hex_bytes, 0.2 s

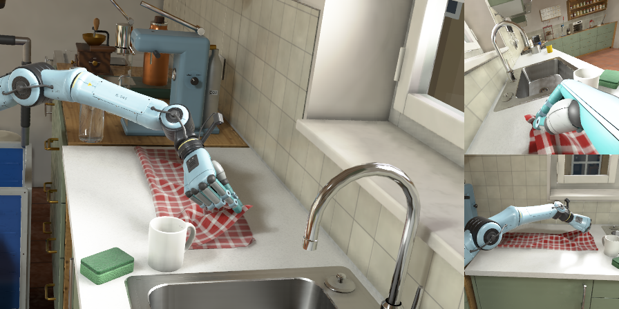R 80 628 1390, 73 67 -12, -16 0 -99, 0, tips 19 48 150, 20 63 150, 8 54 75, -12 51 67, -26 50 60. Camera 711, 4 34 94, 99 -11 0

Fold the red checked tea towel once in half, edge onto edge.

800800800800800800FFF800800800800800800800800800800800800800800800
